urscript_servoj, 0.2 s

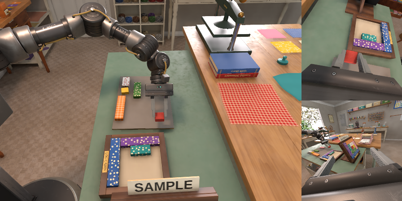R joints -3 51 52 135 -64 15 -100, 428 -382 292, 76 65 -7, 65 -75 12, 110. L joints 101 45 -125 71 -27 47 -119, 651 314 96, 15 -70 -70, -98 -20 0, 36. Torso joints 672. Base. Camera 708 -221 681, -13 71 -69, 98 17 0
servoj([-0.0494, 0.8830, 0.9106, 2.3582, -1.1143, 0.2599, -1.7511]) # right
rq_move(0) # right
servoj([1.7699, 0.7932, -2.1758, 1.2347, -0.4692, 0.8247, -2.0849]) # left
rq_move(171) # left
set_torso([0.672])
set_base([0.000, 0.000, 0.0000])

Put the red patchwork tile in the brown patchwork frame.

servoj([1.7763, 0.8031, -2.1152, 1.4080, -0.4757, 0.6704, -2.0013]) # left
rq_move(193) # left
set_base([0.000, 0.000, -0.0002])
